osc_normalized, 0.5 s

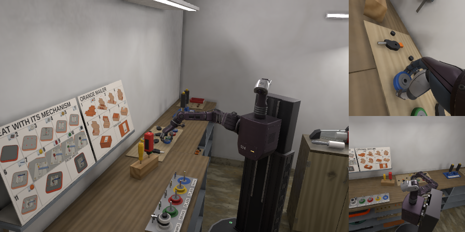R 218 -598 42, 0 0 -100, 94 -34 0, 42, tips 13 11 105, 20 66 106, 5 66 105, -8 34 52, -17 33 47. Base. Camera 1317 777 817, -61 -73 -32, -77 63 4

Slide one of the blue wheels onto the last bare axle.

[0.389, 0.485, 0.223, -0.003, -0.004, 0.066, 0.32, 0.000, 0.000, 0.000, 0.000, 0.000, 0.000, 0.000, 0.000, 0.000, 0.000, -0.001, -0.019, -0.001, 0.007, -0.014, 0.000, 0.000, 0.000]
